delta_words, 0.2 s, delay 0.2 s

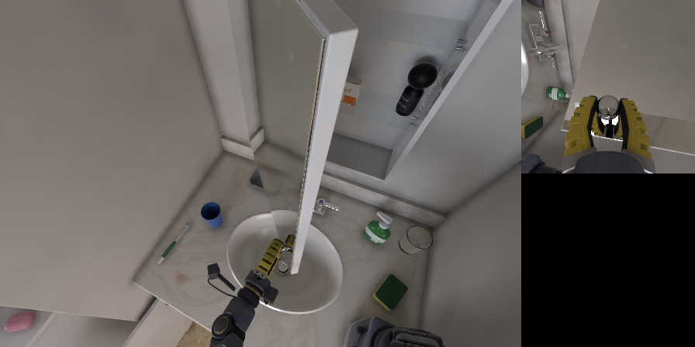R -6 557 158, 51 13 85, 7 -99 11, 32. Camera 616, -6 84 54, 100 7 0

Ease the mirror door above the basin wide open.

R left 77 down 1 near 6 tipnear 1 ccw 7 close 31
